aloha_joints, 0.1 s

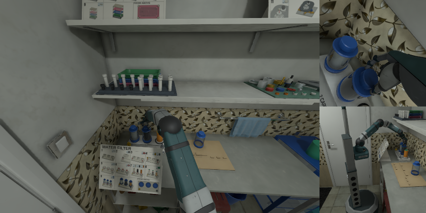R joints -4 47 73 22 0, 769 69 201, 0 0 -100, 100 8 0, 17, tips -8 24 124, 36 68 125, 7 45 70. Torso joints 731. Base. Camera 27 149 847, 83 -23 -50, -27 -96 0
[-0.076, 0.823, 1.283, 0.391, -0.003, 0.18, -0.008, 0.024, 0.124, 0.036, 0.068, 0.125, 0.007, 0.045, 0.070, 0.731, 0.000, 0.000, 0.000]

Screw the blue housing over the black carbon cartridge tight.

[-0.076, 0.823, 1.283, 0.391, -0.002, 0.01, 0.000, 0.031, 0.126, 0.031, 0.059, 0.124, 0.007, 0.045, 0.070, 0.731, 0.000, 0.000, 0.000]
